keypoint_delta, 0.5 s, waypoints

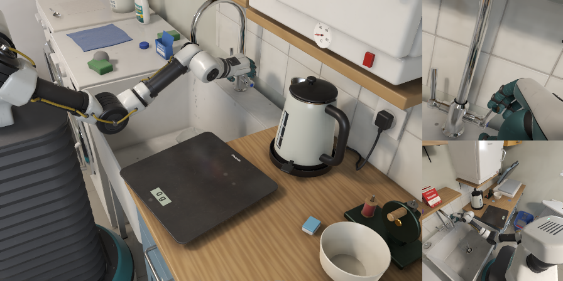R 95 635 1200, 18 81 55, 79 -45 40, 40, tips 15 22 124, 22 76 126, 3 77 126, -12 73 122, -27 75 109. Camera 1605, 0 61 79, 100 0 0

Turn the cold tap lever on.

R488499493513492508485508494t500500500i499492498m501491497l500500500
